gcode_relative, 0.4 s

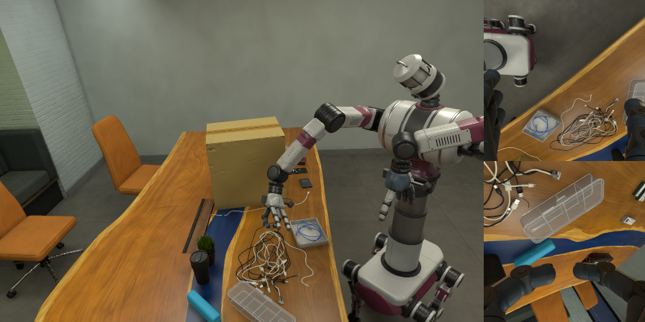R 717 -264 1041, 56 33 -76, 10 88 46, 16, tips 0 -18 129, 23 103 129, 0 16 131, -23 103 129. L 480 120 1221, 0 0 -100, 100 0 0, 126, tips 0 76 145, 23 -74 147, 0 -74 147, -23 -74 147. Camera 1423 537 1915, -53 -71 -46, -77 63 -8

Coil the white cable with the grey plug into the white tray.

T1 G91 G1 X-36.4 Y7.6 Z7.4 A-16.5 B7.4 C38.8 S15.6
